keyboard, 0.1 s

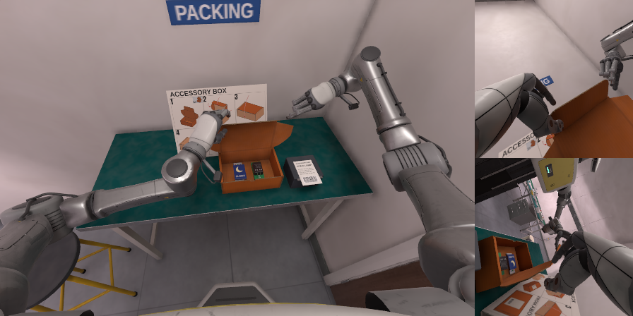R 203 422 553, -66 74 16, -61 -40 -69, 21, tips 14 24 134, 17 77 135, 7 47 80, -11 43 71. L -37 394 474, 35 49 79, -19 87 -46, 21, tips 14 -24 134, 17 -77 135, 7 -47 80, -11 -44 71. Base. Head -3 50. Camera 674, 0 77 64, 100 0 0

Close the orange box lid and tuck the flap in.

R> x1 L> a6 f1 w3 i1 e4 j3
